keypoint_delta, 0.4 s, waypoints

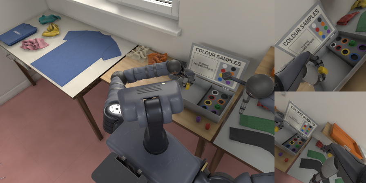R 372 654 482, 0 100 0, 64 0 77, 96, tips 15 -12 123, 21 106 124, 4 106 125, -13 107 122, -28 104 102. L 205 865 792, 0 100 -1, -81 -1 -59, 19, tips 15 -27 124, 24 -62 126, 6 -61 125, -10 -43 56, -22 -42 51. Base. Camera 1006, -8 75 66, 99 11 0

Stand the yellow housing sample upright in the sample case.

R500500500 L615510433510500515491500488t501488498i499507498m500506498r500500500l500500500 B500500500
